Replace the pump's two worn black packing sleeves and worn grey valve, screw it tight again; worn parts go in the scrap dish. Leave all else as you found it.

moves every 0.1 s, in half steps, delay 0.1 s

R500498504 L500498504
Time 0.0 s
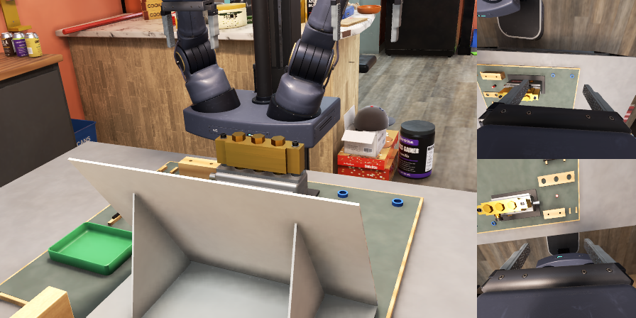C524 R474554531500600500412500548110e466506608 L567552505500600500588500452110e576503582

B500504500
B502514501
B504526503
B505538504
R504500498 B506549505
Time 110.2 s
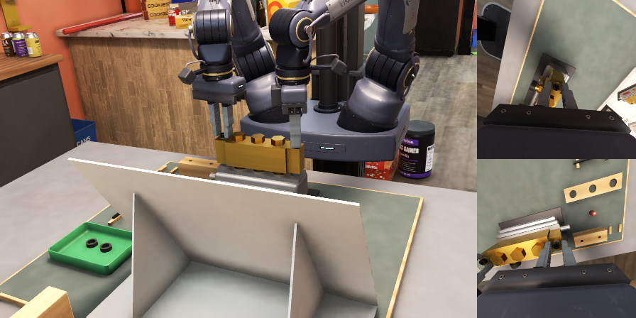C524 R488597497500600500407500537020e490510571 L527597479500600500514500401021e588512520

R502498502500382500500 L500498502500382500500
R502498502500382500500 L500500502500380500500
R500498502500382500500 L502500502500382500500
R500498502500380500500 L502498502500382500500
R502498502500382500500 L500498502500382500500
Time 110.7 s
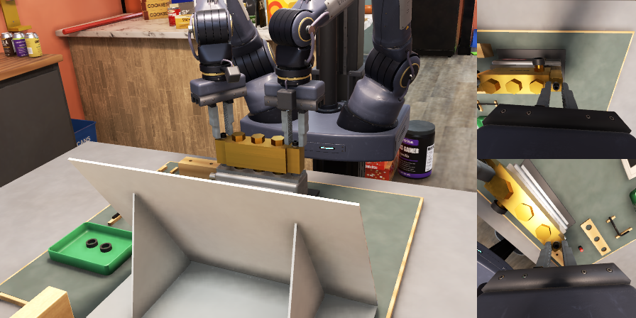C524 R488597497500600500427500432020e482513571 L527597479500600500595500470021e583510526

R502500502500384500500 L500498502500384500500
R500500502500382500500 L502498502500382500500
R500500502500382500500 L502498502500382500500e469496525
R502498502498384500500 L500498502500384500500
R502498502498382500500 L500498502500382500500
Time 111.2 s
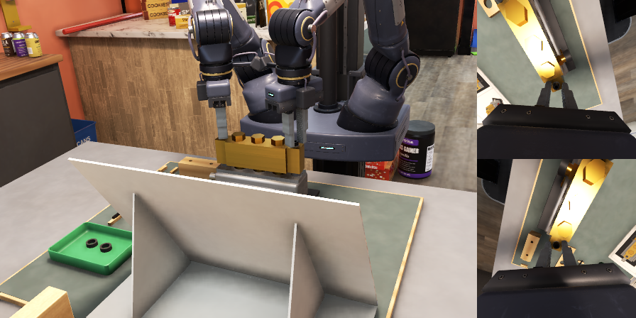C524 R488597497500600500528500404020e475516571 L526597479500600500569500573021e576508532

R500498502500382500500 L502498502500382500500
R502498502500382500500 L502498502500382500500
R502498500500390500500 L500500502500392500500
R502500502500432500500 L500500502498432500500
R500500502498476500500 L502498500498476500500
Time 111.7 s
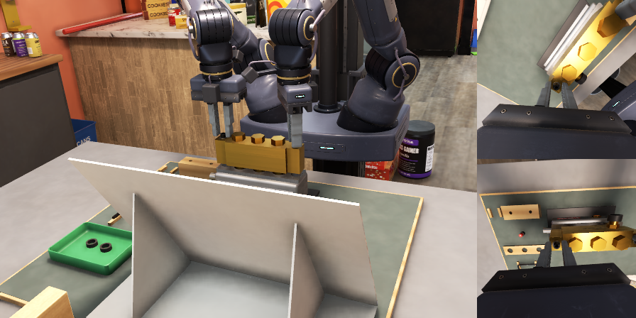C524 R488597497500600500594500466020e470519571 L526597479500600500483500599021e570508537

R502498502 L504498502500496500500
hold
R502498500500502500480 L502500502500502500479
hold
L500498500500500500500
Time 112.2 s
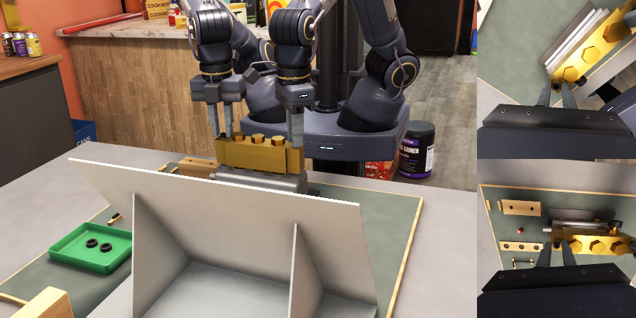C524 R488597497500600500595500469020e469519571 L526597479500600500479500598021e569508538

hold
hold
hold
R500500502500508500500 L502500502500508500500
R500500502500550500500 L502500502500550500500
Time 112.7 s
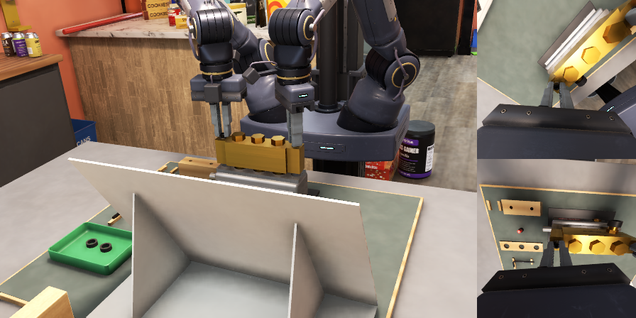C524 R489597497500600500595500469010e469519571 L526597479500600500479500598012e569508538

R500500502500594500500 L502500502500594500500
R500500502500614500500 L502500502500614500500
R502500502500618500500 L502500502500618500500
R502500502500616500500 L502500502500616500500
R502500502500616500500 L502500502500616500500
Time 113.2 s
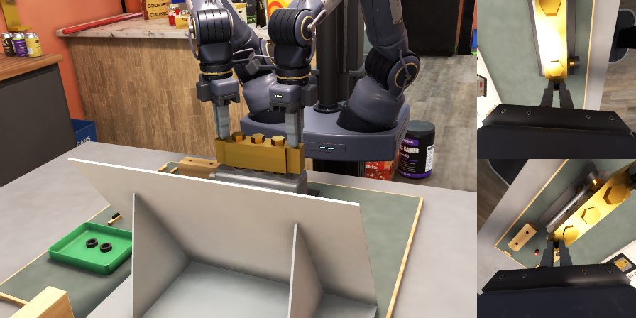C524 R488597497500600500533500405010e474516571 L526597479500600500566500575012e575508533

R502500502500618500500 L502502502500618500500
R502500502500616500500 L502502502500616500500
R502500502500618498500 L502502502502618500500
R502502502500620498500 L502502502502620500500
R502502502500616500500 L502502502500618500500
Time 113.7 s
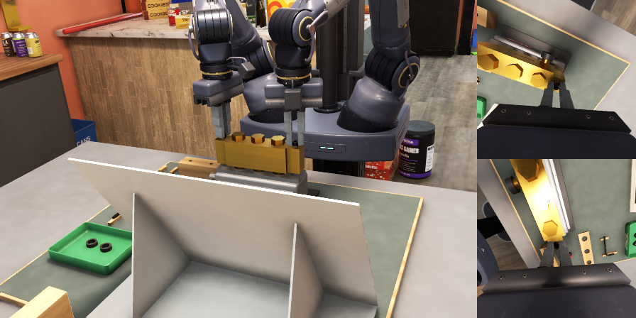C524 R489597497500600500429500430010e481513572 L526597479500600500596500473012e582509527

R502502502500616500500 L502502502500616500500
R500502500500620500500 L502502502500618500500
R500502500500616500500e535494491 L502502502500616500500
R500502500500618500500 L502502502500618500500
R500502500500618500500 L502502502500618500500
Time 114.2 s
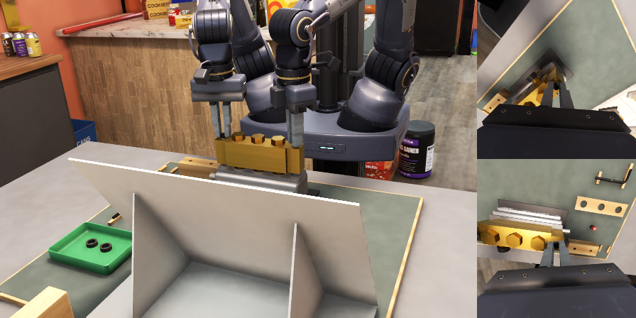C524 R489597497500600500410500543010e491510571 L526597479500600500508500400012e588512520

R500502500500618500500 L502502502500618500500
R500502500500620500500 L502502502500620500500
R500502500500618500500 L502502502500618500500
R500502500500618500500 L502502502500618500500
R500502502500616500500 L502502502498616500500
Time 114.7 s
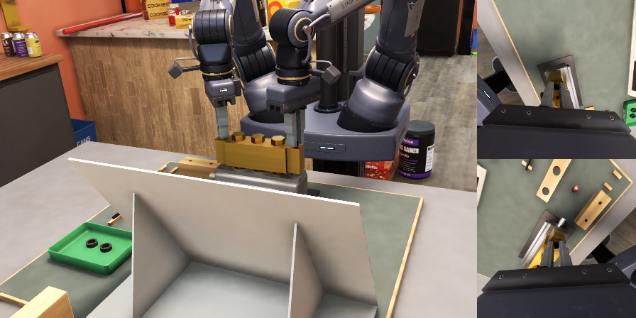C524 R489597497500600500489500599010e498509570 L526597479500600500419500441012e591514516

R500502502500616500500 L502502502498616500500
R500502502500616500500 L502502502500616500500
R502502502500612502500 L502502502500612498500
R500502502500572502500 L502502502500570498500
R500502502500526500500 L502500502500524500500
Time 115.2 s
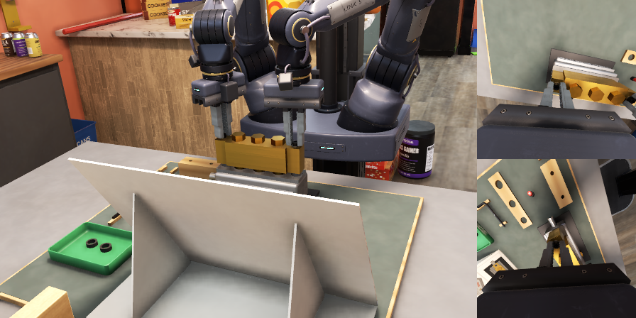C524 R489597497500600500581500558012e508509568 L526597479500600499409500542012e595518510

hold
hold
R502502502500500500510 L502500502500500500524
hold
hold
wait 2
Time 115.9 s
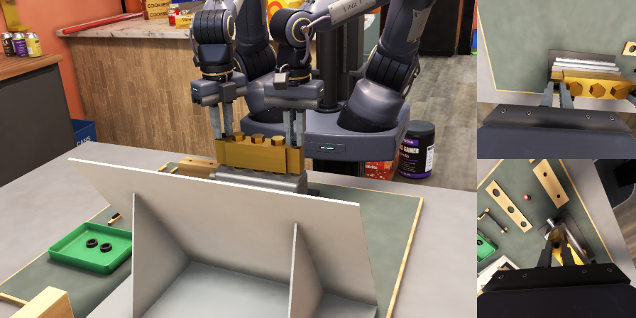C524 R489597497500600500583500556022e508509568 L526597479500600499410500544012e596518510

R500498502
hold
hold
R500494502500498500500
R498474504500494500500
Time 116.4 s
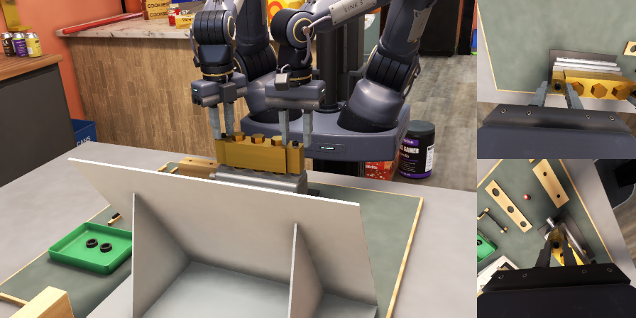C524 R489597497500600500583500556022e508509568 L527597478500600499410500544035e596518510

R491456505500484500500 L496496504
R475462512500454500500 L491474507
R460480518500426500500 L479454514
R452492523500410500500 L449460527
R450496523500406500500 L426478539
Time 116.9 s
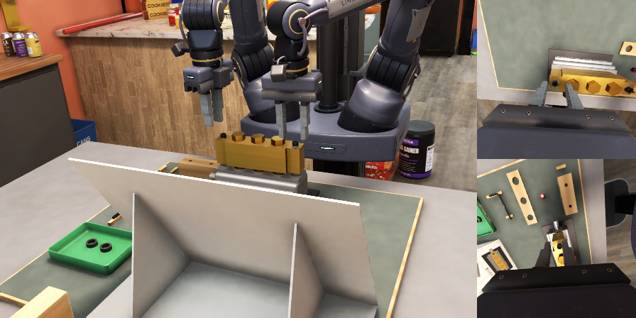C524 R481589500500600500545500589022e500507573 L522591481500600499410500544036e593518511

R448498521500404500500 L430496537
R452498521500406500500 L445500529
R452498521500402500500 L460502522
R452498521500404500500 L474504516
R456498520500410500500 L489502509
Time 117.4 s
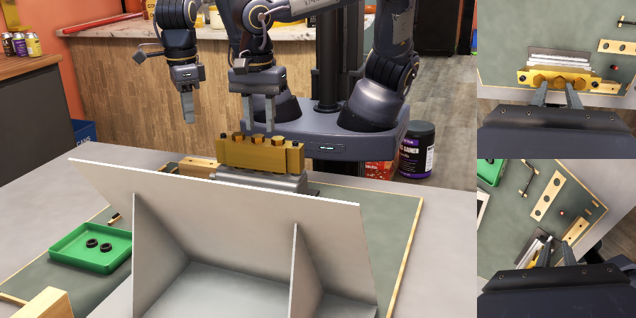C524 R468589505500600500465500594022e490507577 L508591488500600499410500544036e583520511

R460498518500418500500
R464498517500428500500
R466498515500434502500
R475498514500446502500
R481498510500458500500
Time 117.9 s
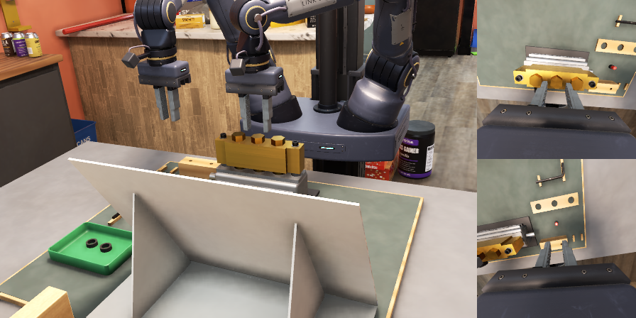C524 R458589509500600500412500548022e482508581 L507591488500600499410500544036e582520511

R485498509500468500500
R489498507500476500500
hold
R500498502
hold
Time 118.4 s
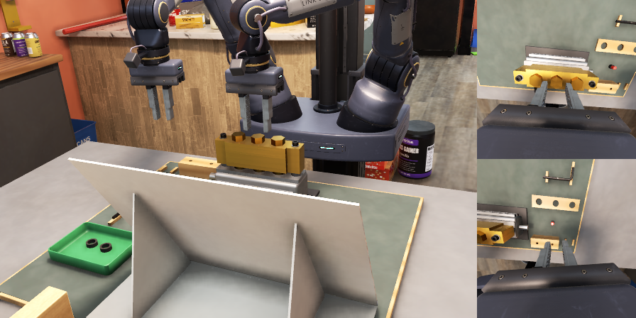C524 R455589511500600500404500527022e479508582 L508591488500600500410500544036e582520511

hold
L502512500
L502526500
L500526500
L502518500
L502508502
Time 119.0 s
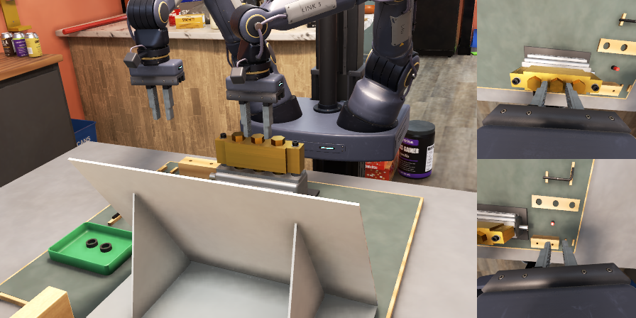C524 R455589511500600500404500528022e479508582 L507596488500600500410500544036e581521510

L502502502
hold
hold
L502498500500500500464
hold
hold
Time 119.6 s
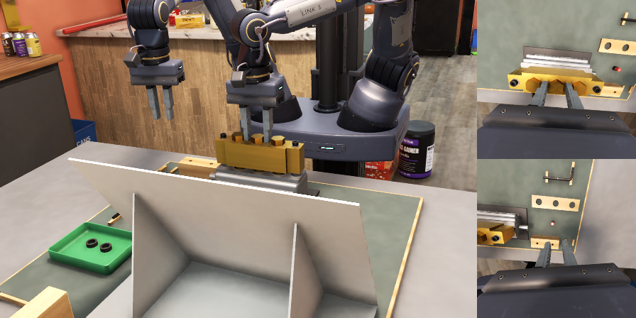C524 R455589511500600500404500528022e479508582 L507597488500600500410500544036e581521510

hold
L502498502500492500500
L502498502500450500500
L502498502500404500500
L502498502500384500500
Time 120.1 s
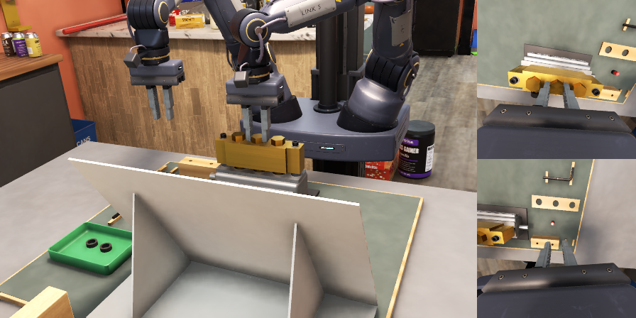C524 R455589511500600500404500528022e479508582 L507597488500600500404500529025e581521511

L502498502500384500500
L502498502500380500500
L502498502500384500500
L502498502500384500500
L502498502500382500500
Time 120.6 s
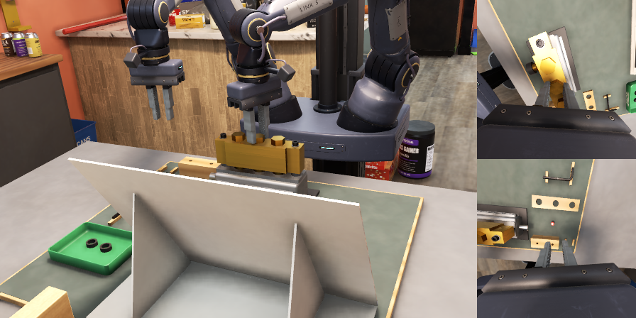C524 R455589511500600500404500528022e479508582 L507597488500600500431500428025e577517517

L502498502500380500500
L502498502500380500500
L502498502500382500500
L502498502500384500500
L502498502500382500500
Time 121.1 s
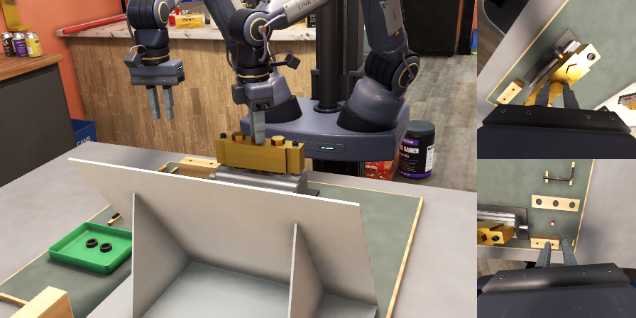C524 R455589511500600500404500528022e479508582 L507597488500600500546500411025e572513525

L502498502500384500500
L502498502498380500500
L502498500498382500500
L502498500500384500500
L502498500500382500500
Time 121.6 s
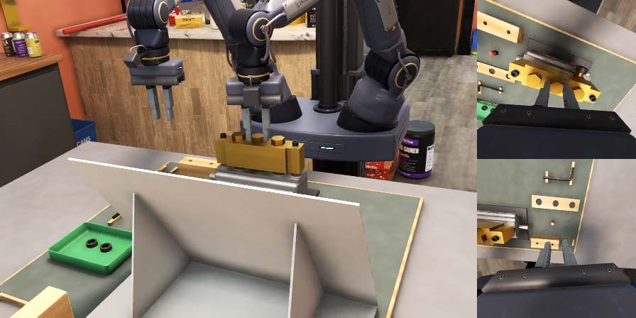C524 R455589511500600500404500528022e479508582 L507597488500600500600500491025e569512530

L502498500498382500500
L502498502498382500500
L502498502500382500500
L502498502500384500500
L502498502500384500500
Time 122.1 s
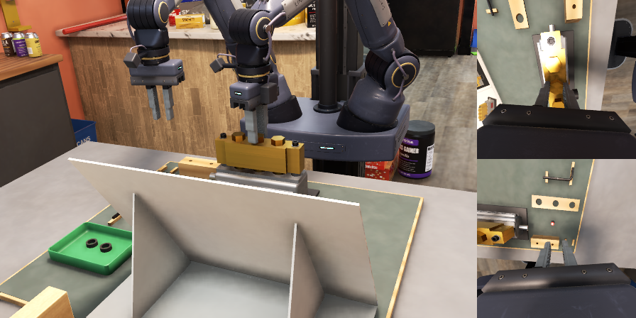C524 R455589511500600500404500528022e479508582 L507597488500600500551500586025e563512537

L502498502500392500500
L502498502500432500500
L502498502500478500500
hold
hold
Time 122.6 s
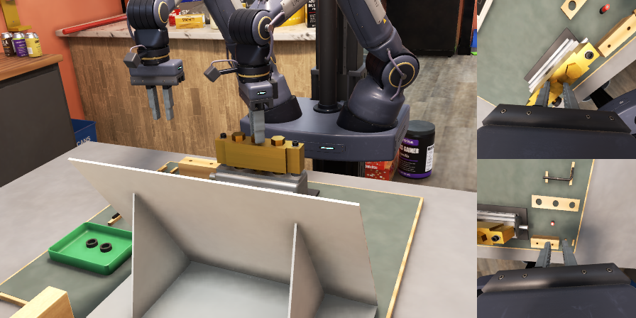C524 R455589511500600500404500528022e479508582 L507597488500600500479500598025e558512543

L502498502500500500510
hold
hold
hold
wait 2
L502500500500526500500
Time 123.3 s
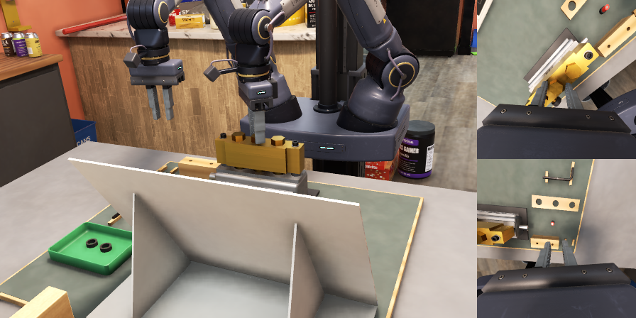C524 R455589511500600500404500528022e479508582 L507597488500600500479500598035e558512543

L502500500500572500500
L504498500500604500500
L504498500500614500500
L502498500500614500500
L502500502500614500500
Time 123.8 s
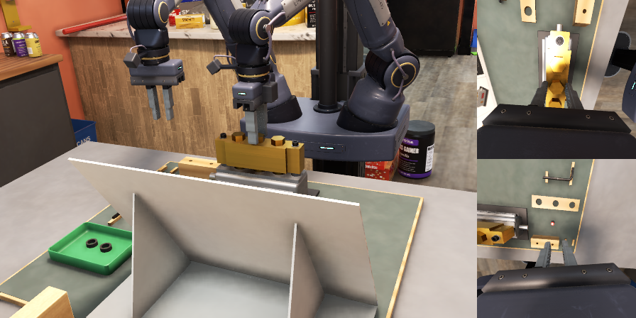C524 R455589511500600500404500528022e479508582 L507597488500600500555500584035e563512538

L502500502500614500500
L502498500500614500500
L502498500500614500500
L502500502500616500500
L502500502500614500500
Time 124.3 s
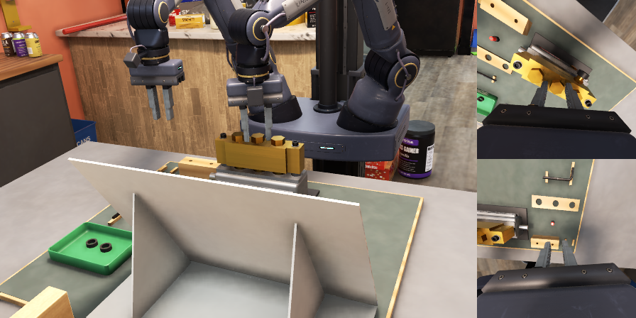C524 R455589511500600500404500528022e479508582 L507597488500600500600500490035e568512530

L502498502500616500500
L502498500500614500500
L502500500500614500500
L502500502500614500500
L502498502500614500500
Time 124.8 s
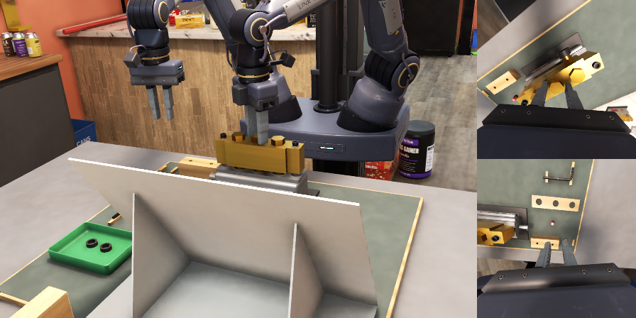C524 R455589511500600500404500528022e479508582 L507597488500600500537500407035e573514523

L502498502500616500500
L502500502500614500500
L502500502500614500500
L502500500500612500500
L502498500500616500500
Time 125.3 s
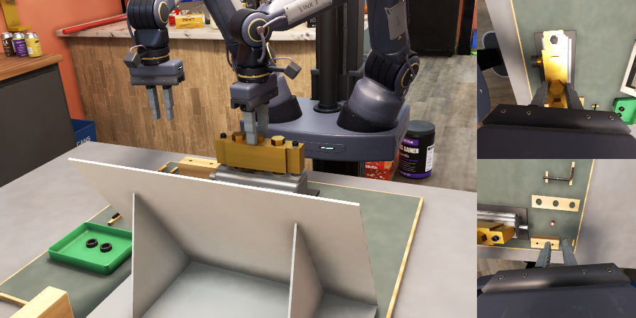C524 R455589511500600500404500528022e479508582 L507597488500600500427500432035e578518516

L502498500500616500500
L502498502500616500500
L502500502500616500500
L502500502500588500500
L502498502500542502500
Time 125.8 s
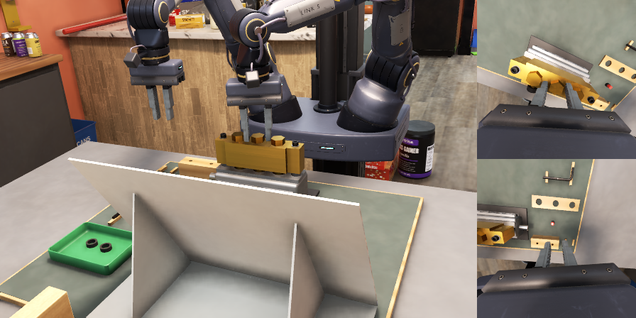C524 R455589511500600500404500528022e479508582 L508597488501600500403501526035e581521510

hold
L502498500
L502500500
hold
L502500502500500500465
L502498502
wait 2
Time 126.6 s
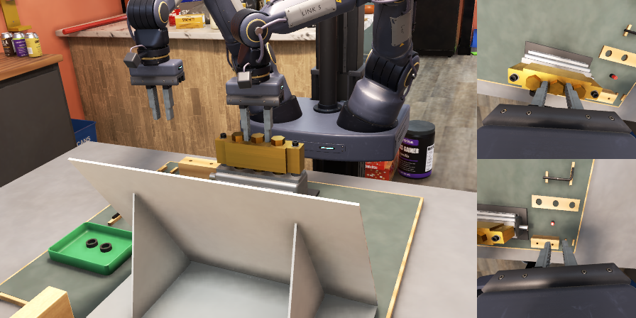C524 R455589511500600500404500528022e479508582 L507597488500600500405500531035e581521510

hold
hold
L502498502500492500500
L502498502500454500500
L502498502500412500500
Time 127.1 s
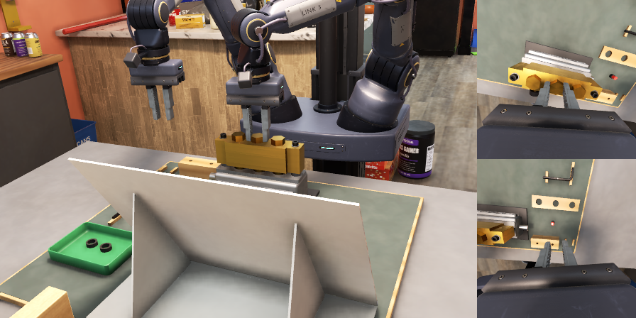C524 R455589511500600500404500528022e479508582 L507597488500600500403500524025e581521511

L502498502500394500500
L502498502500392500500
L502498502500394500500
L502498502500388500500
L502498502500392500500
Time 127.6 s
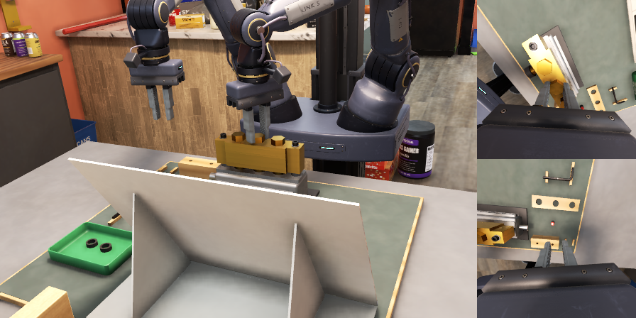C524 R455589511500600500404500528022e479508582 L507597488500600500421500439025e578518515

L502498502500390500500
L502498502500390500500
L502498502500392500500
L502498502500390500500
L502498502500390500500
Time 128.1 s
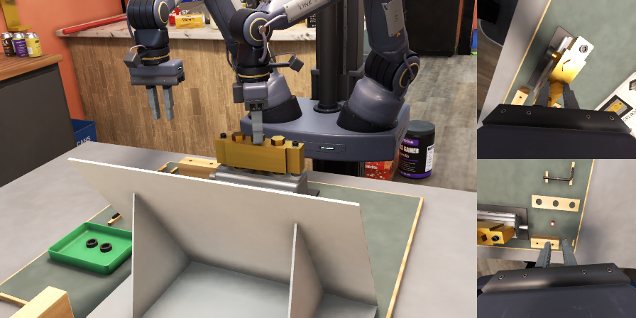C524 R455589511500600500404500528022e479508582 L507597488500600500512500401025e575514522

L502498502500392500500
L502498502500392500500
L502498502500392500500
L502498502500390500500
L502498502500390500500
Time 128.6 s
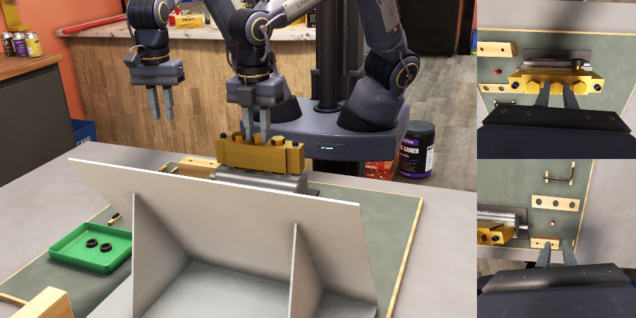C524 R455589511500600500404500528022e479508582 L507597488500600500592500460025e570513528

L502498502500390500500
L502498502500392500500
L502498502500390500500e475500530
L502498502500390500500
L502498502500398500500
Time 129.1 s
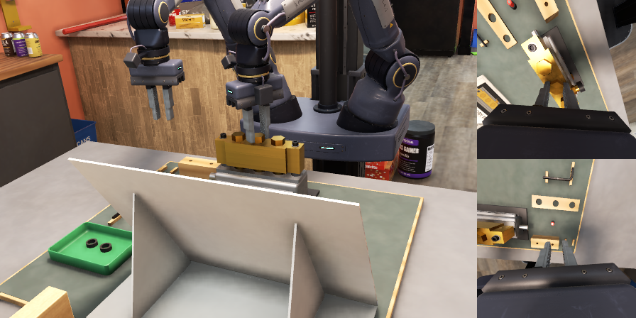C524 R455589511500600500404500528022e479508582 L507597488500600500581500559025e565512535

L502498502500438500500
L502498502500480500500
hold
hold
L502498502500500500510
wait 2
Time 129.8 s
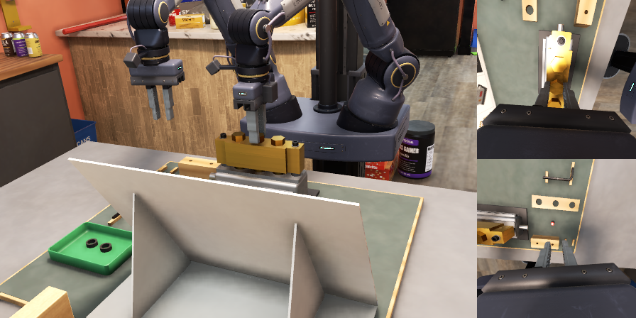C524 R455589511500600500404500528022e479509582 L507597488500600500543500590025e562512538

hold
hold
hold
L502500500500526500500
L502500500500570500500
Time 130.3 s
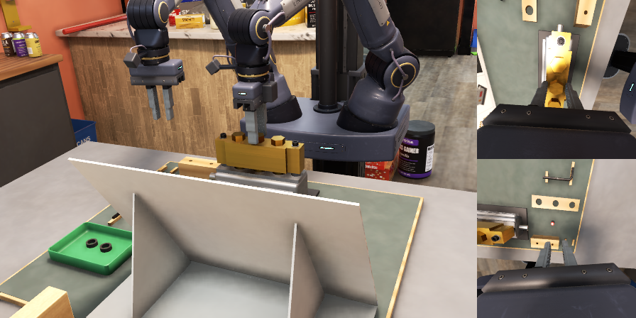C524 R455589511500600500404500528022e479509582 L507597488500600500545500589035e562512538

L502498500500600502500
L502498500500610502500
L502498500500610500500
L502500502500608500500
L502500502500608500500
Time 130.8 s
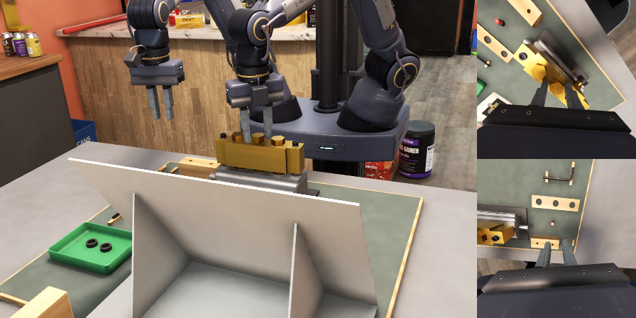C524 R455589511500600500404500528022e479509582 L507597488500600500600500505035e568512531

L504498500500612500500
L502498500500608500500
L502498502500610500500
L502500502500608500500
L502500502500612500500
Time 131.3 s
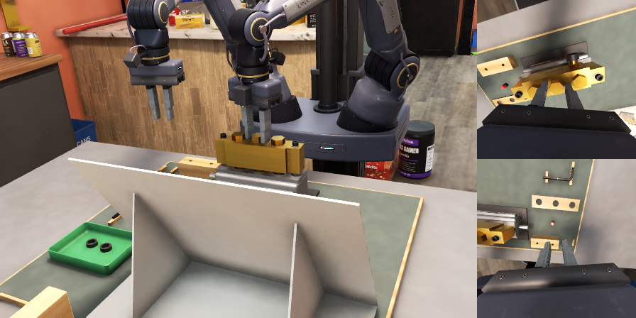C524 R455589511500600500404500528022e479509582 L507597488500600500563500422035e572513526

L502500502500610500500
L502498502500610500500
L502498500500612500500
L502500500500612500500
L502500502500610500500
